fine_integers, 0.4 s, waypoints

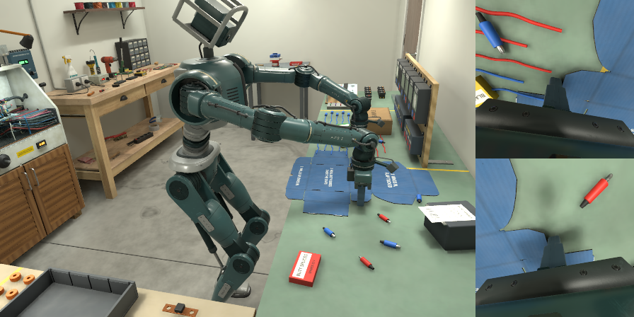R 581 -243 16, 0 0 -100, 0 -100 0, 0. L 581 148 16, 0 0 -100, 0 -100 0, 0. Base. Camera 515 -1283 607, -28 88 -39, 96 27 -8
58112,-24291,1593,31394,12,2,0,58060,14764,1583,-31409,66,63,0,0,0,0

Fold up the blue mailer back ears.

58080,-23201,2174,31506,13,4,0,58025,13595,2174,-31523,58,62,0,-26,-11,-1
